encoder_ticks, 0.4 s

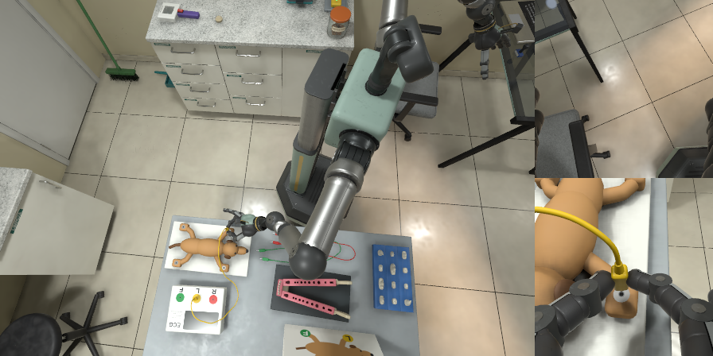R joints 0 106 -110 127 -44 -44 -4, -265 -567 86, -75 -39 -53, -47 88 1, 8, tips 0 -16 144, 23 77 145, 0 9 146, -23 77 146. L joints 46 128 -19 142 -51 12 -140, 419 405 391, 68 0 -73, -12 -99 -11, 126, tips 0 76 145, 23 -74 147, 0 -74 147, -23 -74 147. Torso joints 740. Base. Camera 8 -641 1263, -18 28 -94, 90 43 -4
2047,3249,798,3493,1552,1551,2005,8,0,-16,144,23,77,145,0,9,146,-23,77,146,2569,3500,1831,3667,1464,2183,453,126,0,76,145,23,-74,147,0,-74,147,-23,-74,147,740,0,0,2048

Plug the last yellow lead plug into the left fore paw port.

2050,3214,802,3468,1539,1555,2025,0,0,-6,141,23,78,145,0,-6,139,-23,77,146,2570,3500,1831,3668,1464,2183,454,126,0,76,145,23,-74,147,0,-74,147,-23,-74,147,740,0,0,2048
